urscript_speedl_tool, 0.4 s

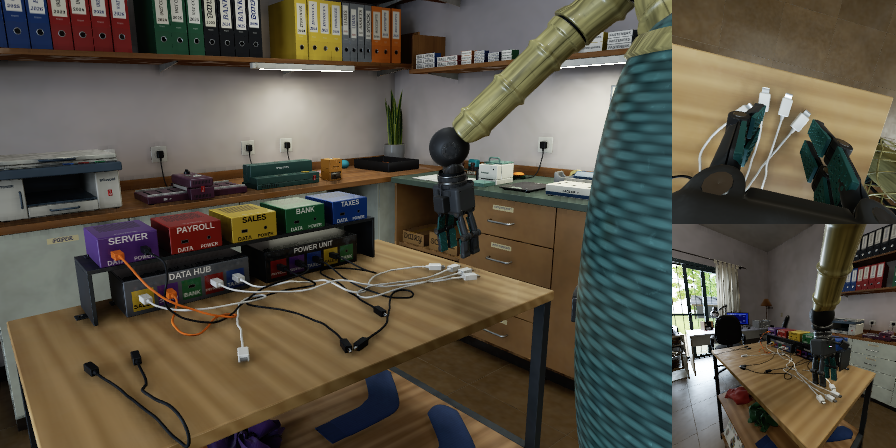R 277 321 1145, 14 99 8, 53 -1 -85, 58. Base. Camera 398, -1 23 97, 100 2 0

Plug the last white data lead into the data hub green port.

speedl(in_tool([0.047, -0.002, 0.043, 0.00, -0.05, 0.00]), a=5)
rq_move(196)
set_base([0.000, 0.000, 0.000])
